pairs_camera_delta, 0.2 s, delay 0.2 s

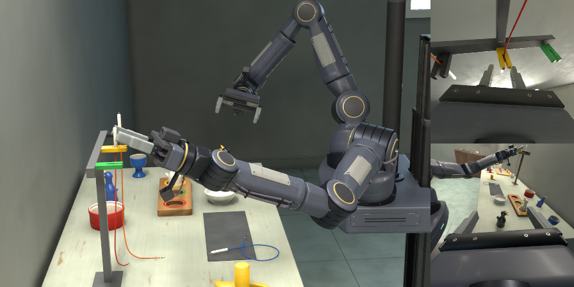R 67 -92 2185, -17 47 -87, -97 -26 4, 110. L -188 -17 1407, -86 -33 -38, 30 27 -92, 37. Camera 715, -3 -96 -29

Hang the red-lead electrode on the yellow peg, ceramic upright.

R: position x=+0 y=+0 z=+0 rotation rx=-0.1 ry=+0.0 rz=+0.1 | L: position x=+33 y=-4 z=+9 rotation rx=-0.1 ry=-0.1 rz=+0.2 grip=+39
